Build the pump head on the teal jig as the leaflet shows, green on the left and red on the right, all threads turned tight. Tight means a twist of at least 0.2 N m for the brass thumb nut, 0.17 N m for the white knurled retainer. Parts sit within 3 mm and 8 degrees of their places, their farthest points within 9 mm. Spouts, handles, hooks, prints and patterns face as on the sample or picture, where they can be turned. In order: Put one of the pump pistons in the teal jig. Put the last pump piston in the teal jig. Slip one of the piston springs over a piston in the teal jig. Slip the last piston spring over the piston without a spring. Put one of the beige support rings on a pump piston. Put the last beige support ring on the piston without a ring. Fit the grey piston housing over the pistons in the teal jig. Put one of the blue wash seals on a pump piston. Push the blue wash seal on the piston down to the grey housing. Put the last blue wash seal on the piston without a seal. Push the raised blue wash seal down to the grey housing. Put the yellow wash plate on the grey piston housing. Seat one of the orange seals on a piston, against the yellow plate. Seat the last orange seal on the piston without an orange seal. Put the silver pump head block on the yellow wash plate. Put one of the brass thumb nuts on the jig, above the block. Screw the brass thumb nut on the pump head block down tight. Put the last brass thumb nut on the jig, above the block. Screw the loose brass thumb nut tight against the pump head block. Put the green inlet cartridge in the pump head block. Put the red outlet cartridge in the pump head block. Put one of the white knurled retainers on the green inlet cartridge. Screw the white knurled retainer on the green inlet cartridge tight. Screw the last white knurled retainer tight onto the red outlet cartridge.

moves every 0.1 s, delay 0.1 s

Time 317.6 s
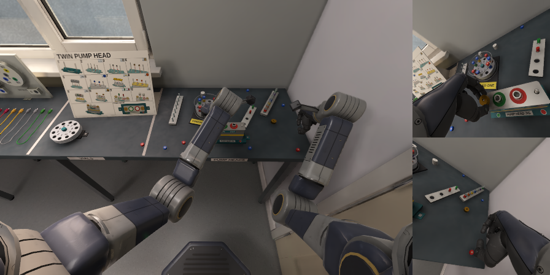C552 R591628361499600499524502597005t517532607i518562608m506543574r491540566l479539560e560624282 L510634375501600500533500405017t515470624i524437626m506439624r490460564l479461558e478613288 E500552

Lt503474490i497516494m500511495r500500497l501499497
Lt502477492i497515495m501509496r500500497
Lr500500497l500500498
Lt503472489i497517494m499512495r500500497l500500498
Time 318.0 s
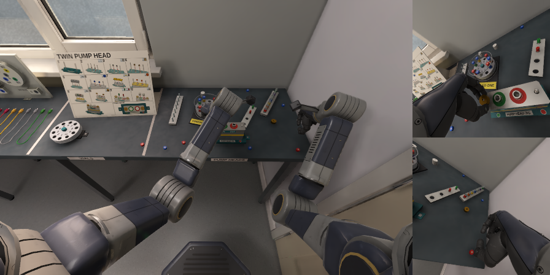C552 R591628361499600499524502597005t517532607i518562608m506543574r491540566l479539560e560624282 L510634375501600500533500405017t515470624i524437626m506439625r490460561l479460555e478613288 E500552

Lt502477492i498515495m499510496l500500498
L499499498500501500500t502476490i497516494m499510495r500499497l500499498
L499499498500505500500t502477492i497515495m500509496l500499498
L499500499500509500500t502476491i497516494m500510495
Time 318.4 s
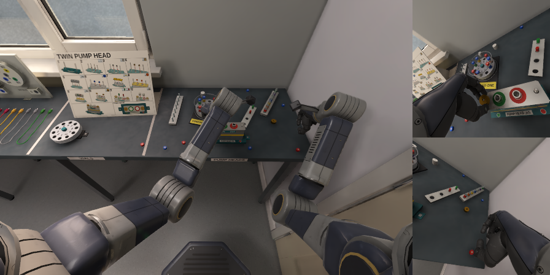C552 R591628361499600499524502597005t517532607i518562608m506543574r491540566l479539560e560624282 L510634375500600500531500405017t515470624i524437626m505439625r490459558l479460553e478613288 E500552

L499499499500511500500t502473489i497518493m500512494r500499498l500499499
L499499499500512500500t502469487i497519493m500513494l500499499
L499499499500512500500t501468486i496520492r499499499
L500499499500512500500r499498499
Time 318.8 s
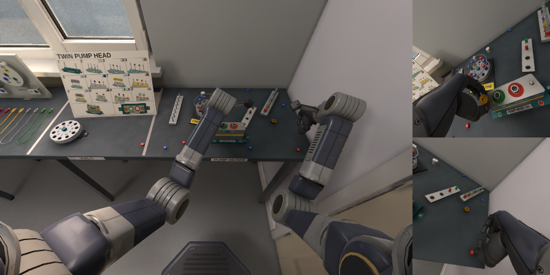C552 R591628361499600499524502597005t517532607i518562608m506543574r491540566l479539560e560624282 L510634375500600500514500401016t519470624i525437626m506440624r490458556l478458551e475615287 E500552

L501499499500512500500
L501499499500512499500
L502499499500513499500
L503499499500513499500
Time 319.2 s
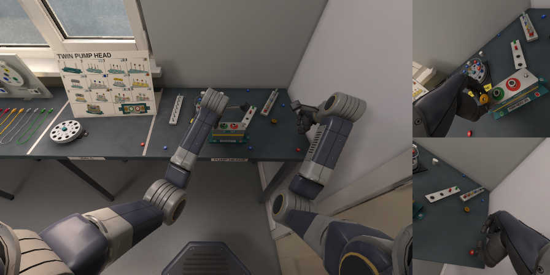C552 R592628361499600499524501597005t517532607i518562608m506543574r491540566l479539560e560624282 L510634375500600500499500400015t517469624i524436626m506441624r490457556l478458551e474616287 E500552

L504499498500512500500
L505499498500512500500t499468486i497522492m500509495
L506499498500513499500
L507498497500513499500
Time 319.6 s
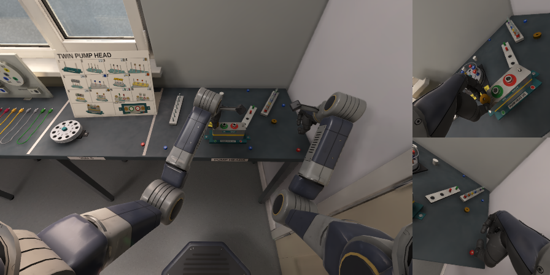C552 R592628361500600499524501597005t517532607i518562608m506543574r491540566l479539560e560624282 L510634375500600500479500402015t518469624i524435626m506443624r490457556l478458551e472617287 E500552

L508498497500513499500
L508498496500512499500
L506497497500508499500t504470486i496521492m499513493
Lt509470486
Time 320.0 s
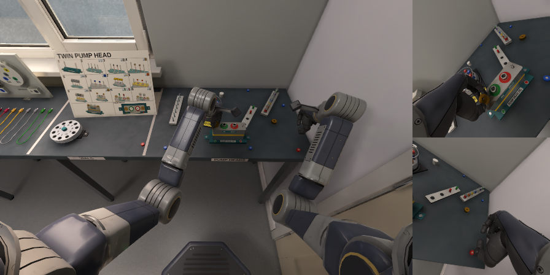C552 R592628361500600499524502597005t517532607i518562608m506543574r491540566l479539560e560624282 L510635375500600500467500406009t511465622i525438626m506443624r489456555l478458551e470617287 E500552

hold
Lt510469486
Lt508476490i494516494m501509495
L505498497t503491498i497506499m501503499
L504498498t499500500i500500499m500499500
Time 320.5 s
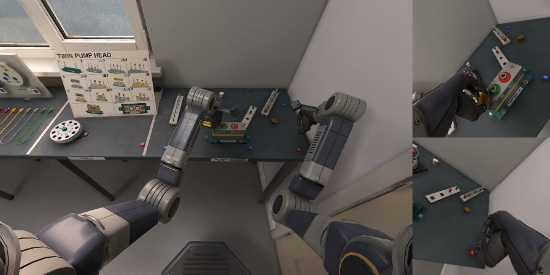C552 R592628361500600499524501597005t517532607i518562608m506543574r491540566l479539560e560624282 L510634375500600500465500406012t512467623i526437627m505443624r489456555l478458551e470617287 E500552

L504498498t499501499i501500499m500498499
Lt500502499i500499499m500497499
Lt500502499i500498500m500496500
L503498498t502507500i498493499m501490501r500502504l500502504
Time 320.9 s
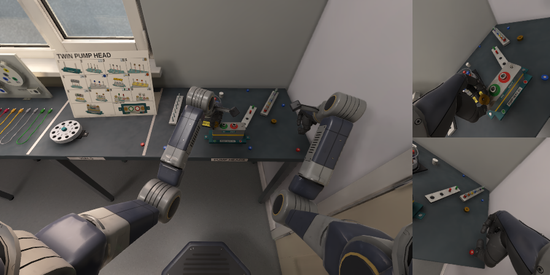C552 R592628361499600499524502597005t517532607i518562608m506543574r491540566l479539560e560624282 L510634375500600500464500407019t510471623i527435626m504439624r489456555l478458551e470617288 E500552

Lt504507501i498495500m501490501r500501503l500501503
Lt505506502i497497500m502490501r500501505l500502505
Lt503501501i498500500m501497501r500501503l500500503
Lm501501500r501503504l500500503
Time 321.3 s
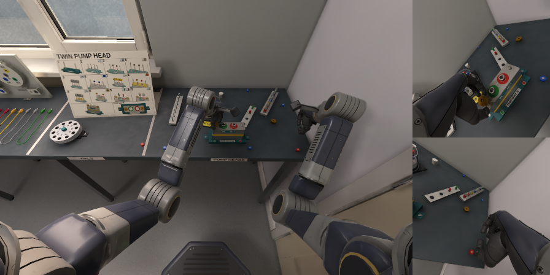C552 R591628361499600499524502597005t517532607i518562608m506543574r491540566l479539560e560624282 L511634375500600500464500407034t515478624i524430626m506428625r490458561l478461556e470617288 E500552

Lt500498500r501502504
L498498500r500501504l501500502
L497498500r500500502
Lr500500502
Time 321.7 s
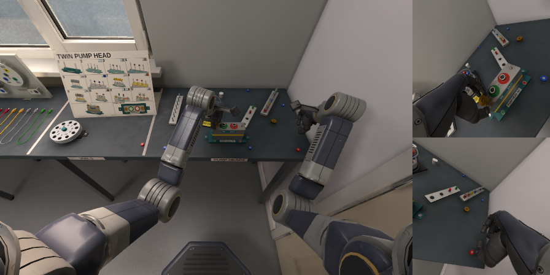C552 R591628361499600499524502597005t517532607i518562608m506543574r491540566l479539560e560624282 L510634375500600500464500407031t515476624i524430625m506430625r490460565l479460558e470617288 E500552

Ll500501501
hold
Lr500499500
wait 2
L501499499
hold
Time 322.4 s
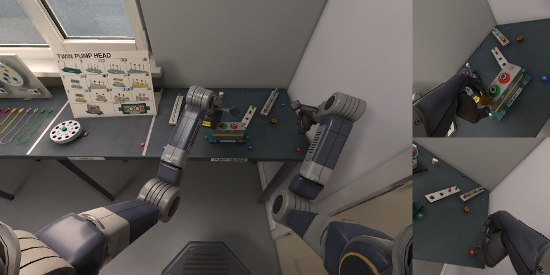C552 R592628361499600499524502597005t517532607i518562608m506543574r491540566l479539560e560624282 L510634375500600500464500407031t515476624i524430625m506430625r490460566l478461559e470617288 E500552

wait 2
Rt500499501i499501502m500500501
Rt501493508i499510511m499501512
Rt501477517i500525517m499513533
Rt500464515i504536513m498544546
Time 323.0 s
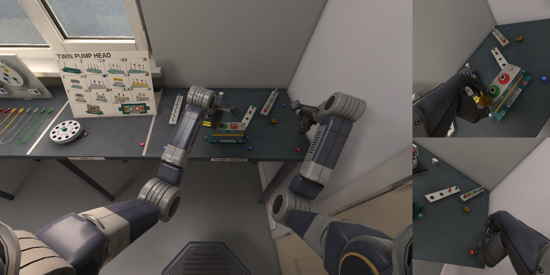C552 R591628361499600499524502597013t518528612i517569616m506543582r491540566l479539560e560624282 L511634375500600500464500407031t515476624i524430625m506430625r490460566l478461559e470617288 E500552

Rt498467508i503530505m500557537
Rt498479500i505517499m501543516
Rt498490499i504507499m502524502
Rm501510499
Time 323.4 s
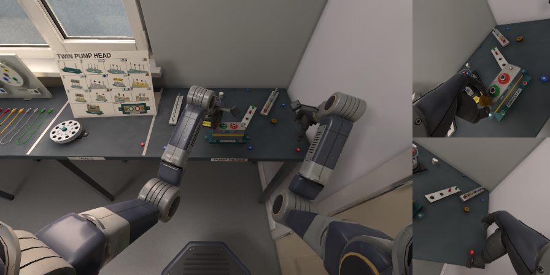C552 R591628361499600499524502597093t516492624i521603625m505596626r491540566l479539560e560624282 L511634375500600500464500407031t515476624i524430625m506430625r490460566l478461559e470617288 E500552

hold
R499500502t500511501i500494501m500492500 L499496499
R497503509t500516501i500488500m500488500 L499487499
R496507517t500515501i500490500m500488500 L496478497500499500500
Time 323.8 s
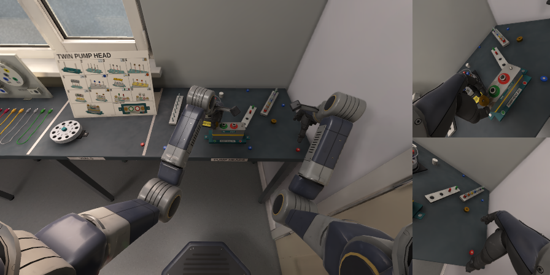C552 R591629362499600499524502597091t515494624i524600626m506600625r491540566l479539560e560623283 L511633375500600500464500407031t515476624i524430625m506430625r490460566l478461559e470616289 E500552

R494512526500501500500t499512500i500494499m500488500 L487475492500498500500
R493514533501501500500t499513500i500491499m500488500 L477479487500497500500
R491516539501501499500t500513500i500489500m500488500 L467490482500495500500
R491517542501501499500t500511500i500489500m500488500 L460499478500494500500
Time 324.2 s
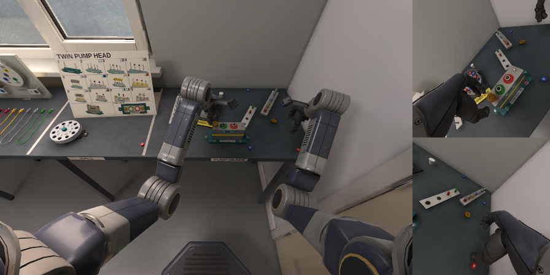C552 R590633372499600498525502597064t515509624i524590626m506586625r491540566l479539560e559621287 L505624372500600500467500406031t515476624i524430625m506430625r490460566l478461559e469616289 E500552

R491518542t500508500i500488500m500489500 L456502475500494500500
R492517539502501500500t500502500i500489500m500495500 L453503473500494501500
R493516533t500502500i500495500m500496500 L452503473499493501500
R495515524501501499500 L454503474499493500500
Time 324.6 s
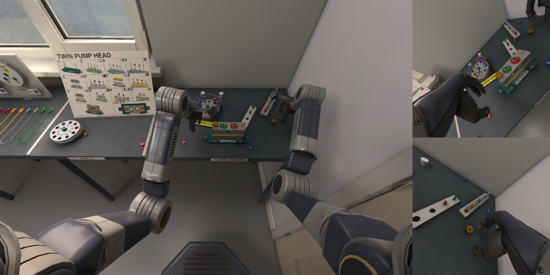C552 R586642392499600499527501596038t515520625i524573626m506573625r491540566l479539560e560612297 L485625360500600501477501403031t515476624i524430625m506430625r490460566l478461559e461625278 E500552

R497514513501501499500t501510498i500496499m500494498r499500499l500500499 L458503476500494500500
R498511504t500502500i500498500m500499500r499500501l500501500 L465503480500495500500
R500505500i500499500m500501500r500500501l500500501 L476502485499497500500
Rl500500501 L485501491499498501500
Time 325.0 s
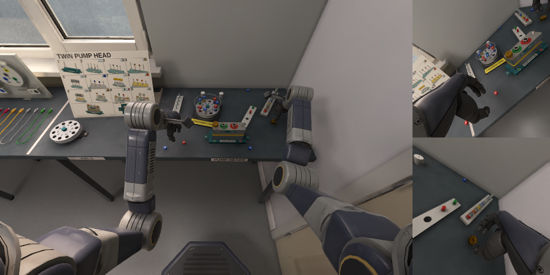C552 R585648398500600500527500596030t515525624i524570625m506570625r490540566l479539559e560611298 L468626351501600501486501401031t515476624i524430625m506430625r490460566l478461559e456630271 E500552

Rt500498500 L493500496
hold
hold
hold
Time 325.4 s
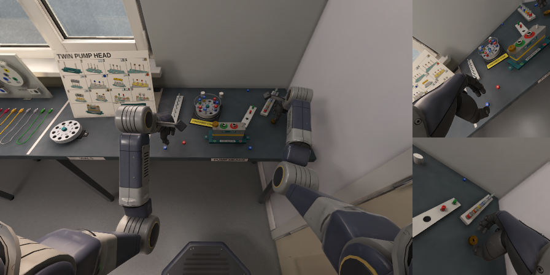C552 R585648398500600500527500596034t515522624i524571625m506571625r490540566l479539560e560611298 L466626350500600500487500401031t515476624i524430625m506430625r490460566l478461559e456630271 E500552

hold
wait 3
R499508499
R499516499
R499517499
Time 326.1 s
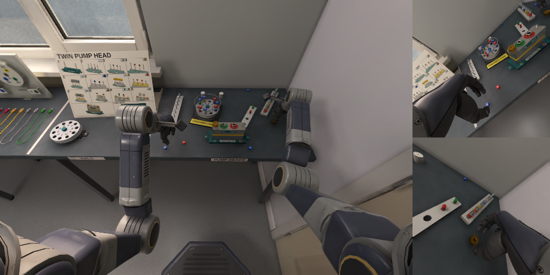C552 R585651398500600500527500596034t515522624i524571625m506571625r490540566l479539560e560611298 L466626350500600500487500401031t515476624i524430625m506430625r490460566l478461559e456630271 E500552

R499514499
R500508499
hold
hold
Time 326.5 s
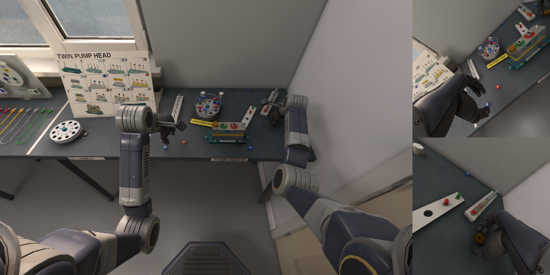C552 R585656398500600500527500596034t515522624i524571625m506571625r490540566l479539560e560612297 L466626350500600500487500401031t515476624i524430625m506430625r490460566l478461559e456630271 E500552

Rt500504500i500496500m500496500
Rt500505500i500495500
Ri500495500m500496500
Rt500504500i500495500m500496500
Rt500504500i500495500m500496500
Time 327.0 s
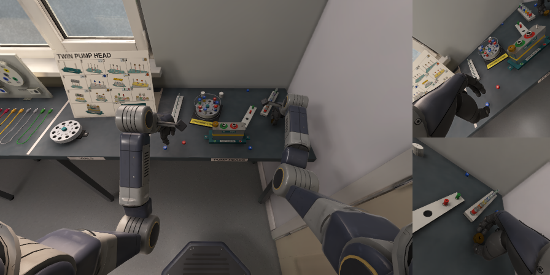C552 R585656398500600500527500596025t515527624i524566625m506567625r490540566l479539560e560612297 L466626350500600500487500401031t515476624i524430625m506430625r490460566l478461559e456630271 E500552

Rt500504500i500495500m500496500
Rt500499500i500500499m500496500
Rt500502499i500498499m501500500
Rt501507498i499496499m500499499r500500499l500500499
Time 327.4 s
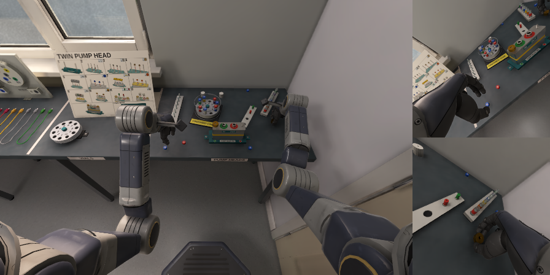C552 R585656398500600500527500596021t515527625i524563626m506564625r490540566l479539560e560612297 L466626350500600500487500401031t515476624i524430625m506430625r490460566l478461559e456630271 E500552

Rt501512497i499494499m500497498r500500497l501500497
R499497499t501509498i499495499m500497499
R499490498m500497499r500500497l501500497
R497482498r500500497l501500497
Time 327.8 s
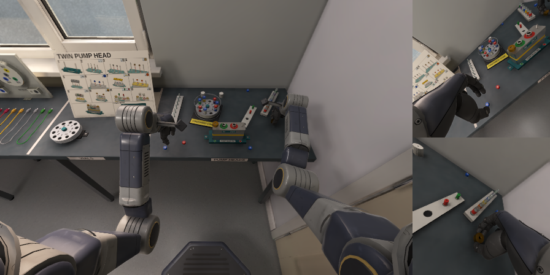C552 R585656398500600500527500596019t515529624i524563626m506564625r490540564l479539558e560612297 L466626350500600500487500401031t515476624i524430625m506430625r490460566l478461559e456630271 E500552

R491475495500497500500r500500497
R484472491500495500500t500509498r500500497l500500498
R476476486500492500500i499494499m500496499r500500497l500500498
R470481483500490500500t501510497i499494498m500496498l500500498
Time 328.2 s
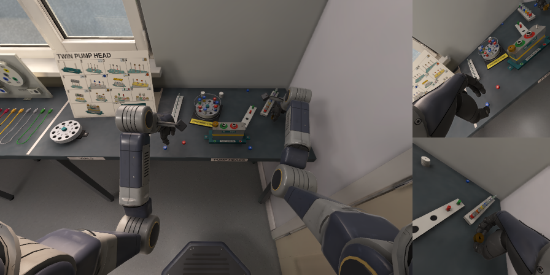C552 R580645396500600500523500597019t515529624i524563626m506564625r491540560l479539554e558614296 L466626350500600500487500401031t515476624i524430625m506430625r490460566l478461559e456630271 E500552

R465482480500488500500t501511497i499493498m500495498r500501498l500501498
R460481478500487500500
R459481478500487500500r499501499l500501499
R459481478499486501500r499501499l500501499
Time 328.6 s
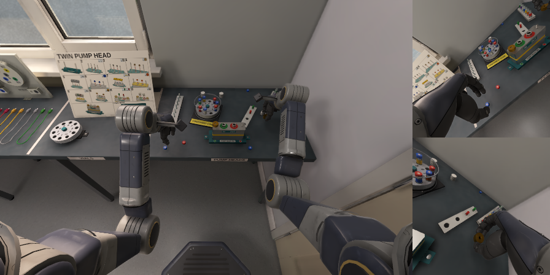C552 R565637387501600501504499600019t515529624i524563626m507563625r491541558l479540552e554619290 L466626350500600500487500401031t515476624i524430625m506430625r490460566l478461559e456630271 E500552

R459481478499486501500
R460481478499487500500
R464483480500488500500r500501499l500501499
R470486484500490500500
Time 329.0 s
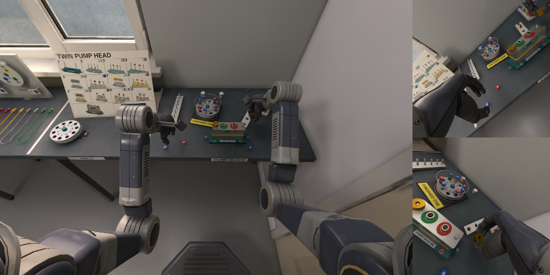C552 R549630379500600500487500599019t515529624i524563626m507563625r490541557l478541551e551620288 L466626350500600500487500401031t515476624i524430625m506430625r490460566l478461559e456630271 E500552

R480496489499493501500
R490505494
R497506497500499500500
hold
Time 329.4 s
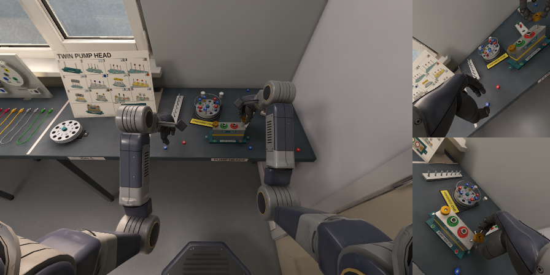C552 R540629374500600500476500597019t515529624i524563626m507563625r490542556l478542551e549622286 L466626350500600500487500401031t515476624i524430625m506430625r490460566l478461559e456630271 E500552

hold
hold
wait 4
R500503499
R500507499
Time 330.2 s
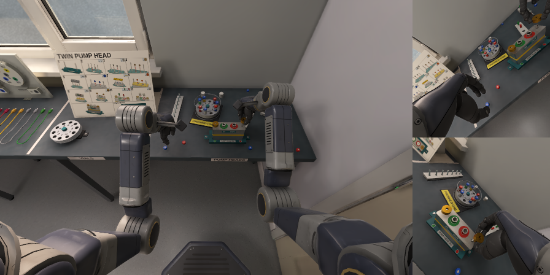C552 R540629374500600500476500597019t515529624i524563626m507563625r490542556l478542551e549622286 L466626350500600500487500401031t515476624i524430625m506430625r490460566l478461559e456630271 E500552

R500509499
R500508499
R500506499
R500505499
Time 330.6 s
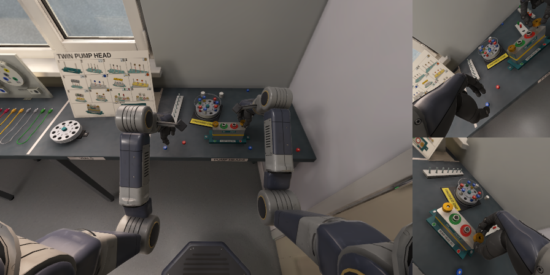C552 R540633374500600500476500597019t515529624i524563626m507563625r490542556l478542551e549623284 L466626350500600500487500401031t515476624i524430625m506430625r490460566l478461559e456630271 E500552

R500503499
hold
R500499499500499500500
hold
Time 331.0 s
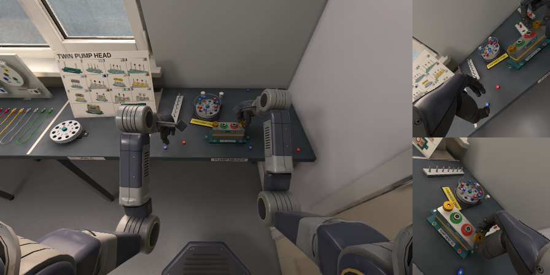C552 R540634374500600500475500597019t515529624i524563626m507563625r490542556l478542551e549623284 L466626350500600500487500401031t515476624i524430625m506430625r490460566l478461559e456630271 E500552

hold
R500499499500523500500
R500499499500545500500
R500499499500553500500
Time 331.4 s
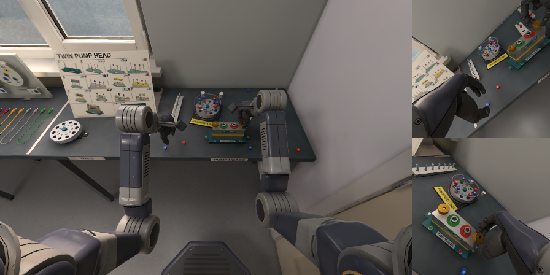C552 R540634374500600500498500600019t515529624i524563626m507563625r490542556l478542551e548624283 L466626350500600500487500401031t515476624i524430625m506430625r490460566l478461559e456630271 E500552

R500499499500554500500
R500499499500554500500
R500499499500554500500
R500499499500554499500
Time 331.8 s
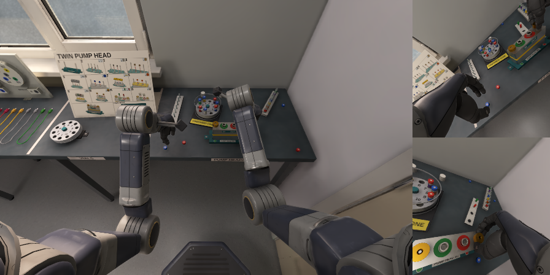C552 R540634374499600500577501564019t515529624i524563626m507563625r490542556l478542551e537618289 L466626350500600500487500401031t515476624i524430625m506430625r490460566l478461559e456630271 E500552

R500499499500550499500t502508498i499495499m499497499r500501500
R500500498500531500500t501503500i500498500m500499500
R500501498500507500500t500499500i500501500m500501500r500499500
R501502498500480501500t500498500i500502500m501502500r500499500
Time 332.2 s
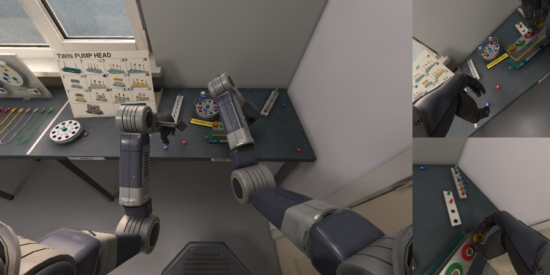C552 R540634374500600500598500522020t515529624i524563626m506564625r490543556l478542551e531609296 L466626350500600500487500401031t515476624i524430625m506430625r490460566l478461559e456630271 E500552

R501502499500460501500
R501500499500451500500m500501500
R500499499500450500500
R500499499501450500500
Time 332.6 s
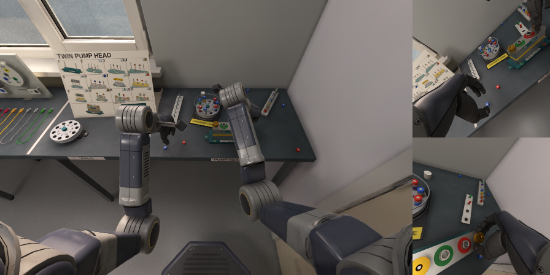C552 R540635374500600499570501572024t515527624i524565626m507566625r490542556l478542551e537618288 L466626350500600500487500401031t515476624i524430625m506430625r490460566l478461559e456630271 E500552

R500499499501450500500
R501499499500450500500i500501500l500500501
R501500499500450500500
R500500499500450500500i500502500r500499502
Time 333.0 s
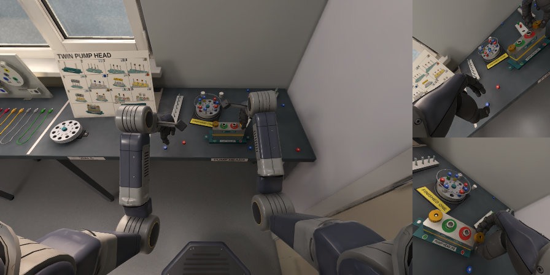C552 R540635374500600499492501600024t515527624i524566626m507566625r490542556l478542551e547624283 L466626350500600500487500401031t515476624i524430625m506430625r490460566l478461559e456630271 E500552

R500499499500449500500r500500503l500500501
R500499499500449501500r500500503l500499501
R500499499500453501500t500503500i500493499m500496500r500499508l501497508
R500499499500471501500t500504500m500495500
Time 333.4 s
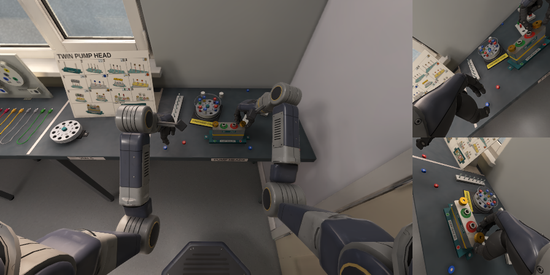C552 R540635374500600499433501574025t515527624i524567626m507566625r490541559l478541553e553620289 L466626350500600500487500401031t515476624i524430625m506430625r490460566l478461559e456630271 E500552

R500499499500494500500i499493499m500495500
R500499498500520500500t500502500i499499500m500500499
R500500498500540500500t501507498i499497499m500498498r500500499l500500499
R500500498500549500500t502511497i499495498m499496498r500500497l501500497
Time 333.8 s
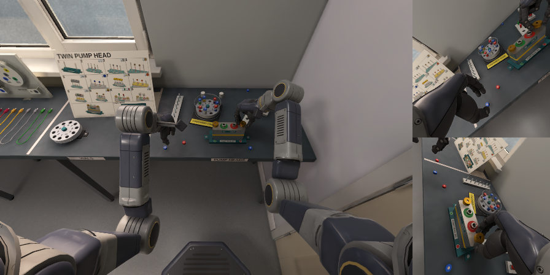C552 R540635374500600499444500583020t514529624i524563626m507564625r490540566l479539559e553621288 L466626350500600500487500401031t515476624i524430625m506430625r490460566l478461559e456630271 E500552

R500499499500550500500m499494498
R500499499500550500500i499494498r500500497l501501497
R500499499500550499500r500500497
R500499499500550499500l500500498
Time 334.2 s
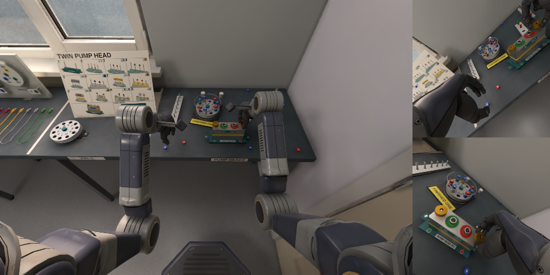C552 R540635374499600499515501599019t515530624i524563625m506564625r490540562l479540556e546624282 L466626350500600500487500401031t515476624i524430625m506430625r490460566l478461559e456630271 E500552

R500499499500550500500r500500497l500500498
R500499499500551500500
R501499499500551499500r500501497l500501498
R501499499500550499500
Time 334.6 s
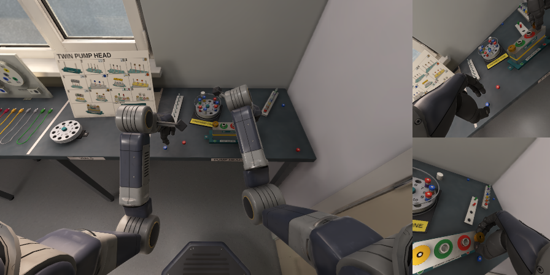C552 R540635374499600500573501569018t515530624i524563625m506564625r491540559l479540554e539620286 L466626350500600500487500401031t515476624i524430625m506430625r490460566l478461559e456630271 E500552

R501499499500547499500
R501498499501529499500r499501499l500501498
R500498498501510500500
hold
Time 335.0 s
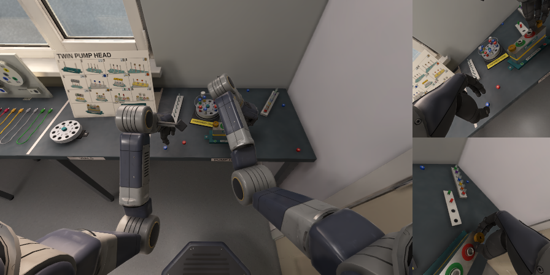C552 R540635374501600500598499522019t515530624i524563625m506563625r490541557l479541552e532610295 L466626350500600500487500401031t515476624i524430625m506430625r490460566l478461559e456630270 E500552

Rt500510497r500501499
Rt500507498i499496499m500497499
Rt500502500i500499500m500499500
R501499499500496500500t500499500i500501500m500501500r500499501
R501499499500479500500t500498500i500502500m500502500
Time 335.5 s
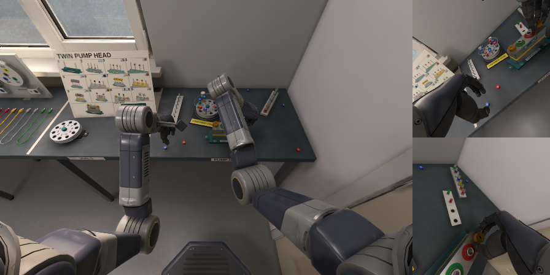C552 R540635374500600500598500522020t515529624i525564626m506564625r490542556l478541551e532610295 L466626350500600500487500401031t515476624i524430625m506430625r490460566l478461559e456630271 E500552

R501499499500460500500
R501500499500451500500
R500500499500450500500
R500499499500450500500
